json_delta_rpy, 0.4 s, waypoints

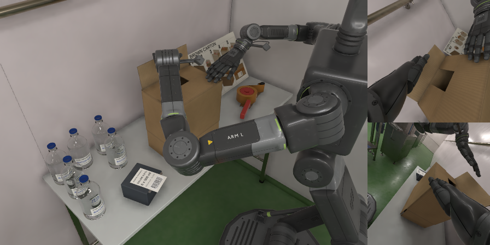R 372 -212 1023, 9 20 -98, 34 91 21, 33, tips 56 104 74, 27 146 94, 4 157 97, -18 146 95, -40 123 85. L 529 -4 1126, 19 -28 -94, -50 80 -34, 30, tips 57 -104 74, 27 -143 97, 5 -153 102, -18 -144 98, -40 -123 85. Base. Camera 47 846 1705, 35 -69 -64, -90 -44 -2

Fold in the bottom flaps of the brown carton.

{"right": {"position": {"x": -1.2, "y": -1.6, "z": -6.6}, "rotation": {"roll": -2.0, "pitch": 1.4, "yaw": 0.1}, "grip": 0.18, "index": {"index_x": 0.1, "index_y": -3.9, "index_z": 4.9}, "middle": {"middle_x": 0.0, "middle_y": -8.0, "middle_z": 9.0}, "ring": {"ring_x": 0.0, "ring_y": -6.4, "ring_z": 7.5}, "little": {"little_x": -0.8, "little_y": -0.3, "little_z": 0.4}}, "left": {"position": {"x": 32.2, "y": -13.5, "z": -15.6}, "rotation": {"roll": 8.1, "pitch": 10.5, "yaw": 7.2}, "thumb": {"thumb_x": 0.3, "thumb_y": 0.5, "thumb_z": 0.1}, "index": {"index_x": 0.2, "index_y": 0.7, "index_z": 0.6}, "middle": {"middle_x": -0.1, "middle_y": 0.0, "middle_z": 0.0}, "ring": {"ring_x": -0.2, "ring_y": -0.3, "ring_z": -0.2}}, "base": {"forward": 0.1, "left": 0.0, "turn_left": 0.0}}
